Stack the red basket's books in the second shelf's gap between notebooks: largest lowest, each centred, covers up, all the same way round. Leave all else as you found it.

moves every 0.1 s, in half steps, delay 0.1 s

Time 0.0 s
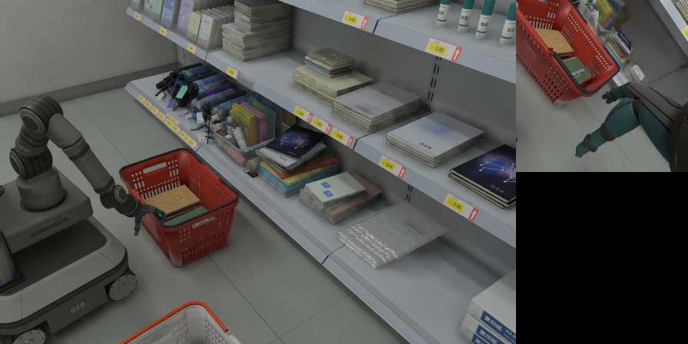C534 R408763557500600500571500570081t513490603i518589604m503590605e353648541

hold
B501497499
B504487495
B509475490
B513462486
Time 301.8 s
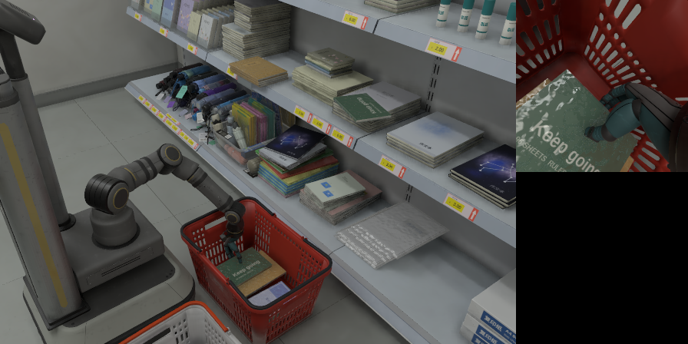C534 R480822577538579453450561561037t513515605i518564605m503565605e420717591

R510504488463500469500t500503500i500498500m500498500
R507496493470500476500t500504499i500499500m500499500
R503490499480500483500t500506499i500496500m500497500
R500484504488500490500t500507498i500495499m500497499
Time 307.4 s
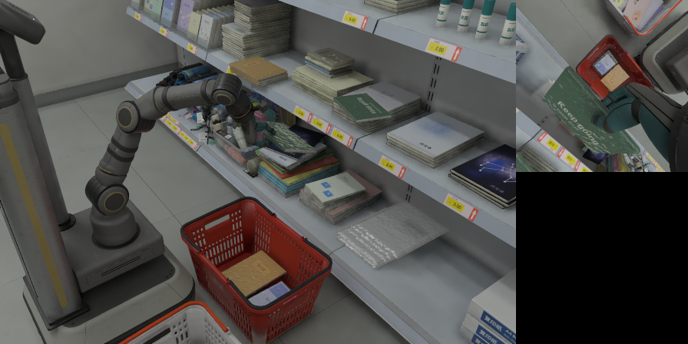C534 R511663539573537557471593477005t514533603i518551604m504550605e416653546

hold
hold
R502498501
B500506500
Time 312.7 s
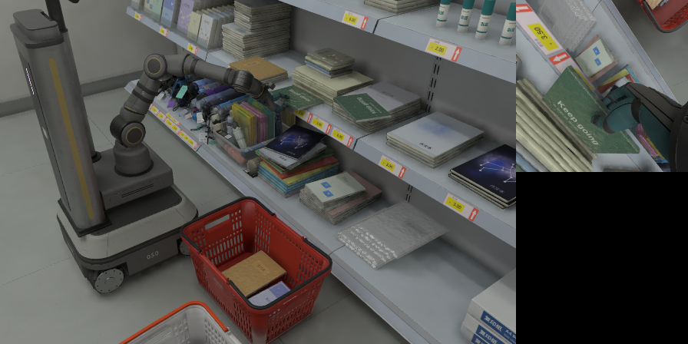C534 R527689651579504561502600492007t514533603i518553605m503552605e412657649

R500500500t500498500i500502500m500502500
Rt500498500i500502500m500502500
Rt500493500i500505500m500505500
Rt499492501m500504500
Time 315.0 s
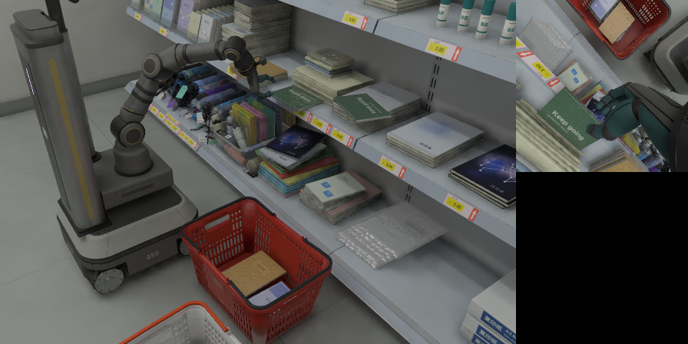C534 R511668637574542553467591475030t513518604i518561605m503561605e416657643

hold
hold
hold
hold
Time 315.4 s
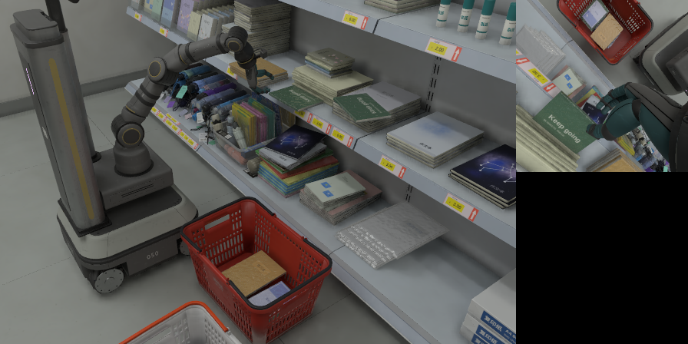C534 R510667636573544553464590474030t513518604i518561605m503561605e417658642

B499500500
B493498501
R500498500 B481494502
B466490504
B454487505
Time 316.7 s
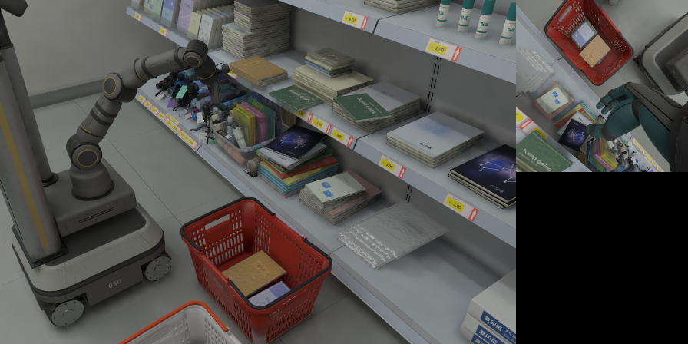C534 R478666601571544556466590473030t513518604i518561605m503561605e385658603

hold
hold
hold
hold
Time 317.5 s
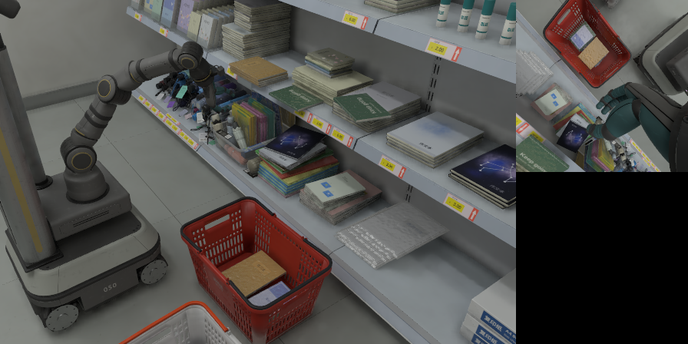C534 R479666598571544556466590473030t513518604i518561605m503561605e386658600

B498457501
B498448501
B498440501
B497435501
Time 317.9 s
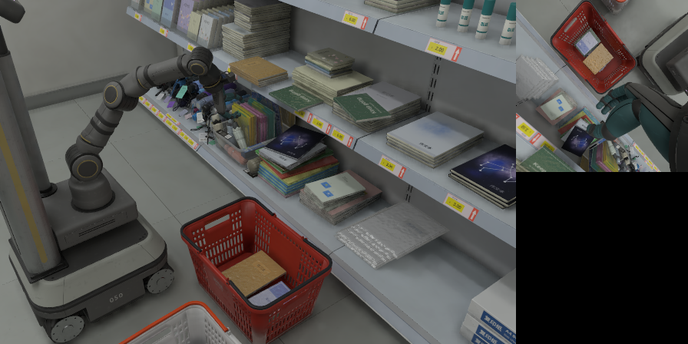C534 R491667581570544556466590473030t513518604i518561605m503561605e399658583

B497433501
B497434501
B498438501
B498444501
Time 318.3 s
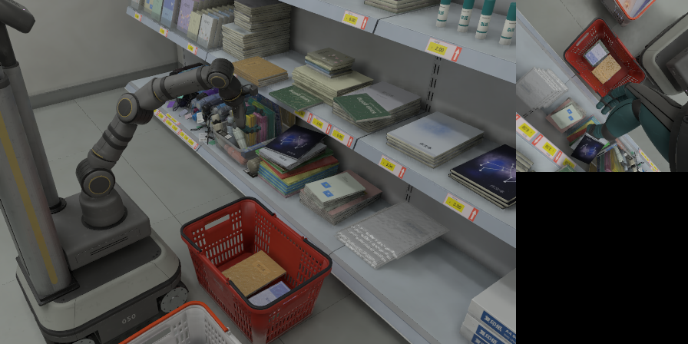C534 R506667561570544556466590473030t513518604i518561605m503561605e415658560

B498452500
B498461500
B499473500
B500486501
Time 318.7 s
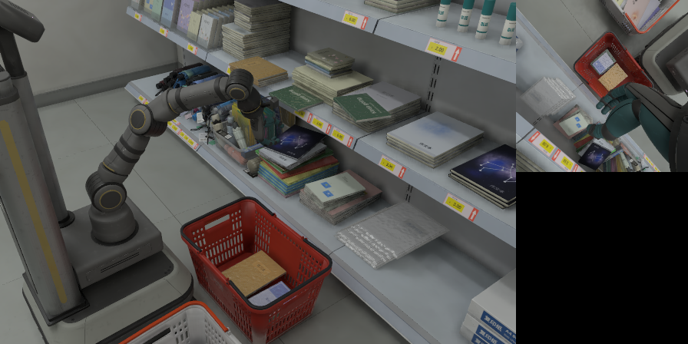C534 R517667546570544556466590473030t513518604i518561605m503561605e425658547

hold
hold
hold
hold
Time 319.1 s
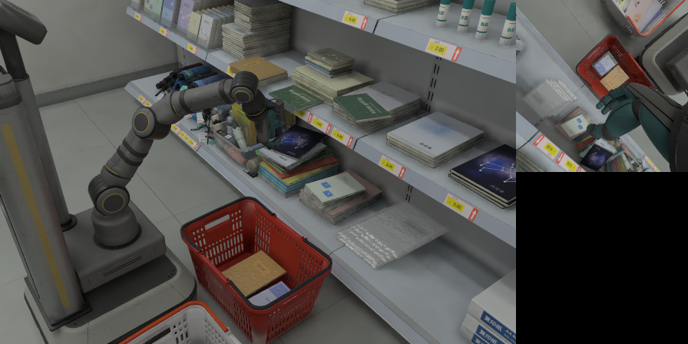C534 R518667545570544556466590473030t513518604i518561605m503561605e426658546

R500504500502504501500t500499500m500501500
R491528499508520505500t500494500i500506500m500506500
R482558495518540512500t500488500i500512500m500512500
R473584494524556518500t500484500i500516500m500516500
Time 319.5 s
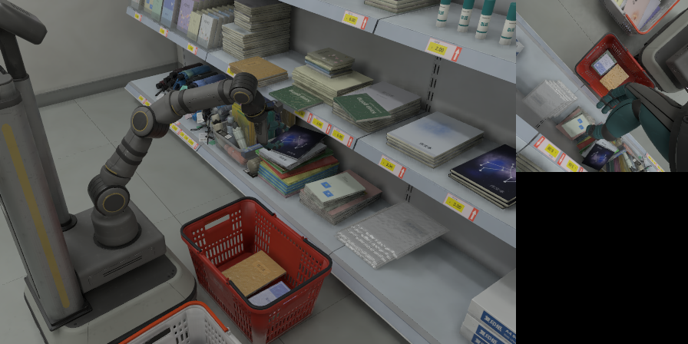C534 R518670545574543552462590479041t513513604i518567605m503567606e422656548

R470596495527564520500t500482500i500517500m500517500
R468600494527568520500t500482499i500516499m500517500
R470600495527568520500
R470598495528568523500i500506499
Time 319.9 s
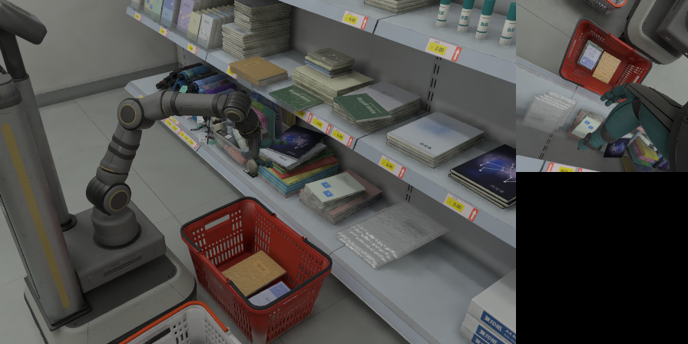C534 R513685543584545530450586509081t513491604i518587605m503587606e413653552

R471598493528568523500
R471596493528568523500
R473596494527568520500
R473596494527568520500
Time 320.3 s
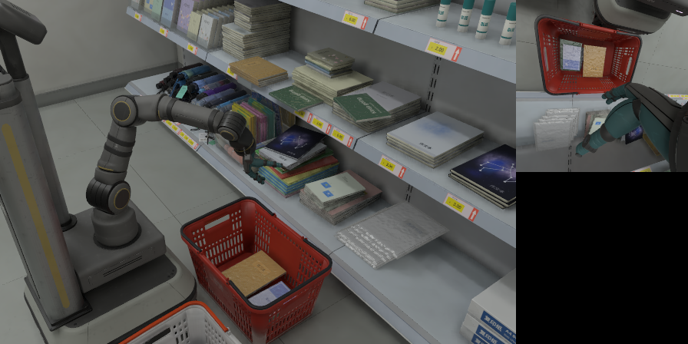C534 R508703541584554503451575544081t513490603i518589604m503589606e409652555

R473596494527568520500
R474596492529568521500
R474596492529568521500
R477596492529568521500
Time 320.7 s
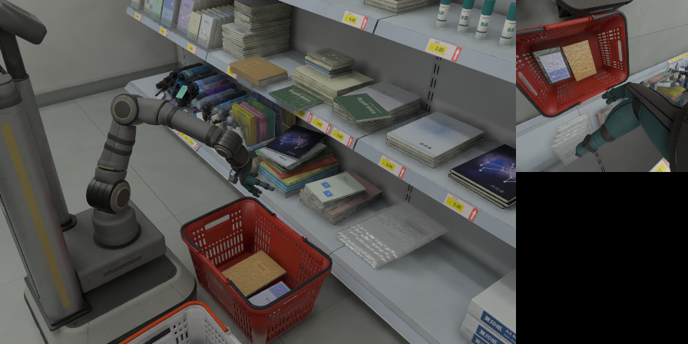C534 R505716539577563485463563568081t513490603i518589604m503589606e409654559

R475596491529568521500
R478594490527568520500
R478594490527568520500
R478594490527568520500
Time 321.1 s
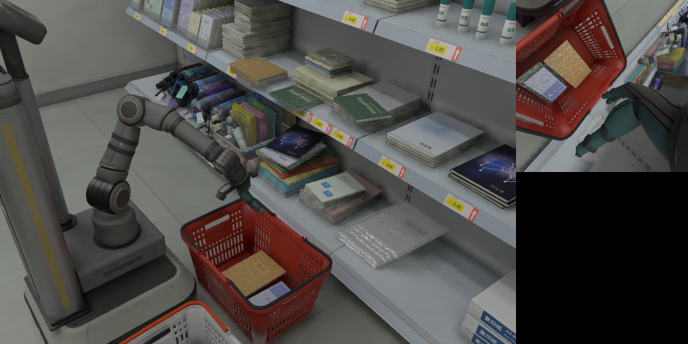C534 R500732537560574469486547587081t513490603i518589604m503589606e413657563

R478596490529568521500e536530521
R476596489529568521500e540534519
R477596487530568520500
R477596487528568519500
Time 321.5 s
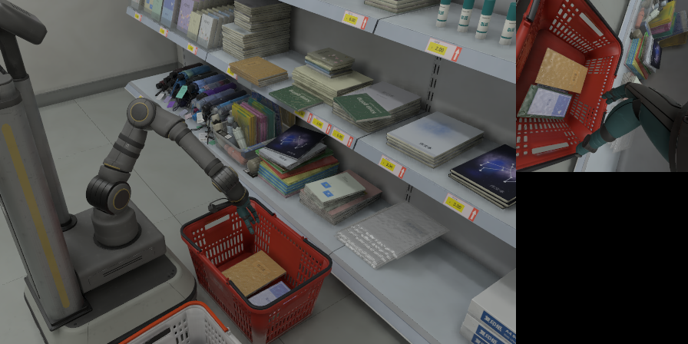C534 R496747535538585464516533593081t513490603i518589604m503589606e419662566

R478596486528568519500
R477596487527568520500
R478592486527564520500
R485566490519546515500
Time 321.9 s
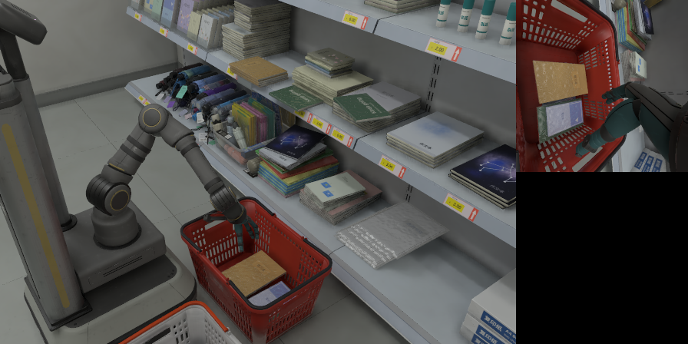C534 R492763533515593467546523586081t513490603i518589604m503589606e426668566

R492538495512526508500
hold
hold
hold
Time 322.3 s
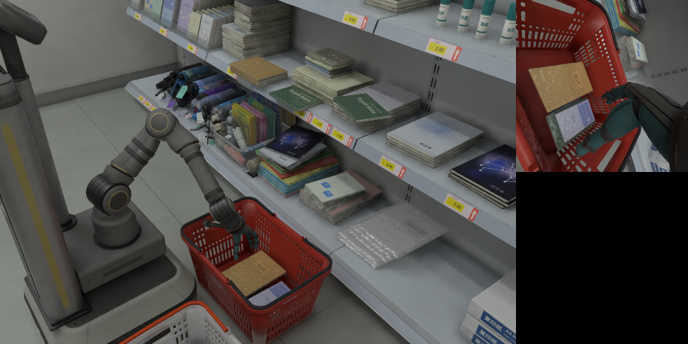C534 R490768533508595471555520581081t513490603i518589604m503589606e429670566

hold
R509522508504504498500
R519546515505510496500
R531578525509516494500e541552507
R539600532513520492500e548570510
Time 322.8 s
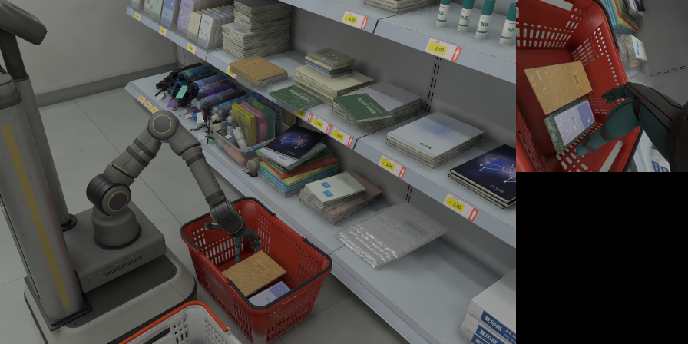C534 R493774535508596473559517579081t513490603i518589604m503589606e432673566

R544616538515522488500e554586509
R547626541515524488500e553596506
R549628542515524488500e548600503
R546624540515524488500e542604501
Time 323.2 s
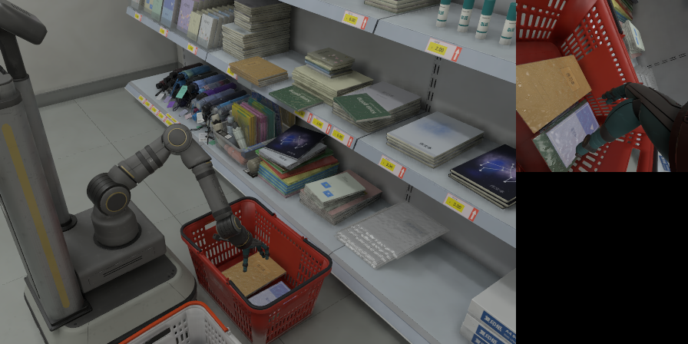C534 R500792541511597479569508572081t513490603i518589604m503589606e440687567

R542610535515522488500
R534590529511518490500
R522560521507512493500
hold
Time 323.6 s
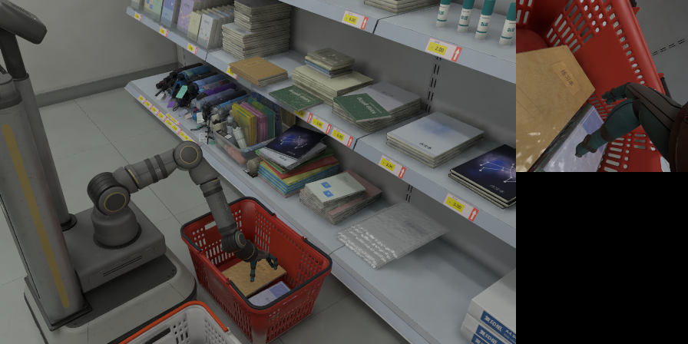C534 R506809546514598484577500564081t513490603i518589604m503589606e445700567

hold
R502502501
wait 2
Ri499500500
Ri498500500m500485499
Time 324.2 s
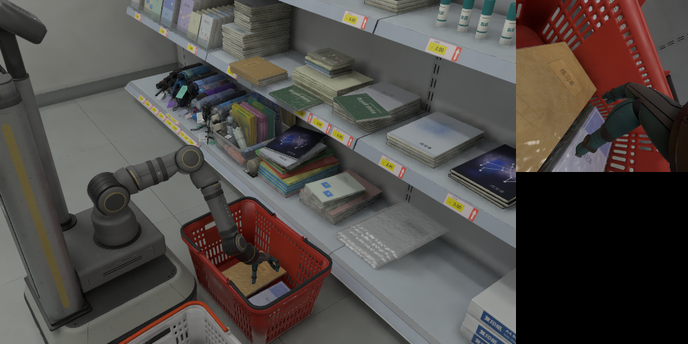C534 R507809547514598484577499564081t513490603i518589604m503589606e445702567

Ri496500500m501462488
Ri496500500m502452467
Rm502466461
Ri498500500m501486470
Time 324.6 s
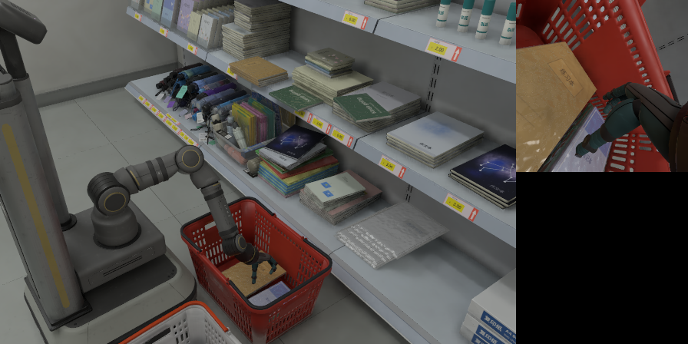C534 R507809547514598484577499564064t513490603i514589604m504543584e445702567

hold
hold
hold
R503520499
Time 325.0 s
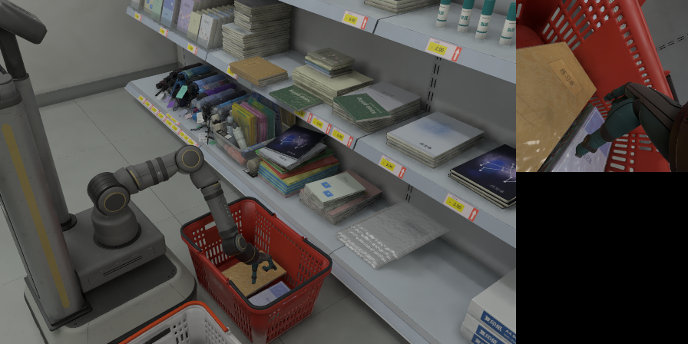C534 R507809547514598484577499564061t513490603i513589604m505537563e445702567

R505540496
R506558494502502501500
R507562493
R506558494
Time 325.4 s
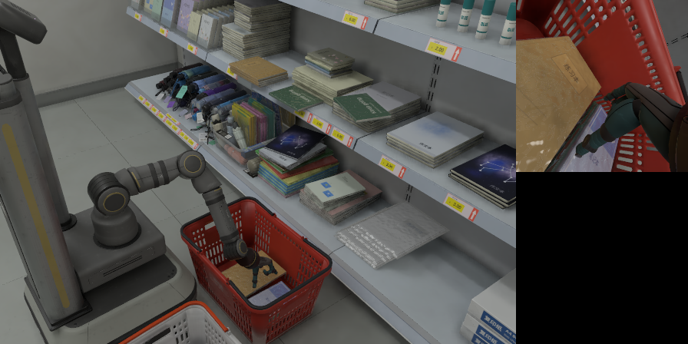C534 R508817546514598485577499564061t513490603i513589604m505537562e447708565

R502548501
R493532510
R484516521
R479506529e484500528
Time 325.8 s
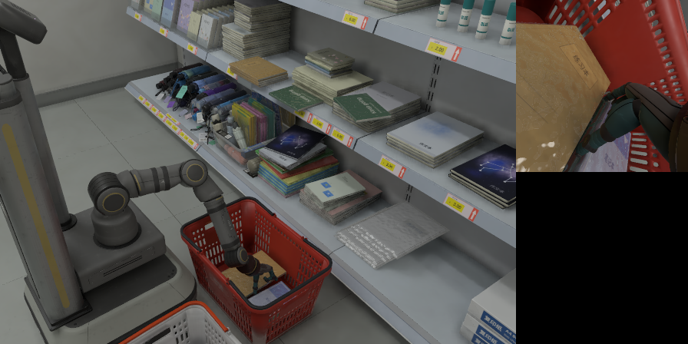C534 R507823548514598485577499563061t512490603i512589604m505537562e447713564

R474502533
R473500535
R474498533
R482486524t501500500
